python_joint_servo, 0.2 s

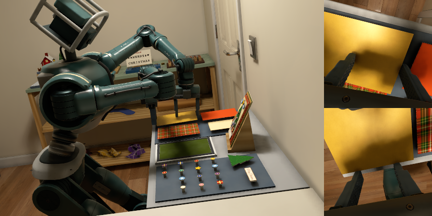R joints 88 -14 -92 92 -90 87 -75, 277 163 32, -4 2 -100, 0 -100 -2, 54. L joints 116 36 -126 107 -69 68 -31, 420 163 37, -9 -1 -100, 100 0 -9, 77. Torso joints 289. Base. Camera 388 -1293 535, -5 95 -30, 99 0 -15
right.servo_j([1.541, -0.242, -1.607, 1.601, -1.570, 1.516, -1.302])
right.gripper.move(0.054)
left.servo_j([2.023, 0.625, -2.194, 1.867, -1.207, 1.193, -0.537])
left.gripper.move(0.077)
torso.move(0.289)
base.move(0.000, 0.000, 0.000)

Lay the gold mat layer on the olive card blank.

right.servo_j([1.558, -0.187, -1.597, 1.662, -1.572, 1.525, -1.290])
left.servo_j([2.016, 0.580, -2.168, 1.851, -1.171, 1.211, -0.518])
left.gripper.move(0.075)
